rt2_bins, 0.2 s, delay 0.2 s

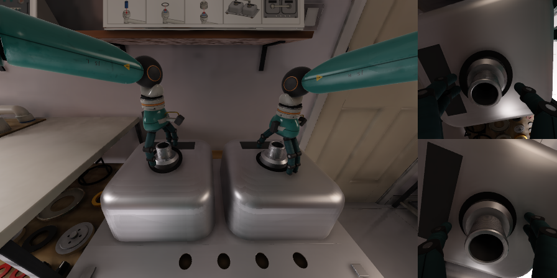R 581 -223 -17, 3 1 -100, -91 -40 -3, 126, tips 0 -73 146, 12 72 147, -12 72 146. L 575 150 6, 1 0 -100, -96 28 -1, 98, tips 0 57 146, 12 -61 147, -12 -55 147. Base. Head 0 30. Camera 198 0 269, 87 0 -50, 0 -100 0

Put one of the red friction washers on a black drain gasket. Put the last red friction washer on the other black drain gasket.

0 128 128 128 128 128 128 0 128 128 128 128 128 128 128 128 128 127 128 129 127 128 112 67 128 127 128 128 131 128 128 128 128 128 128 128 128 128
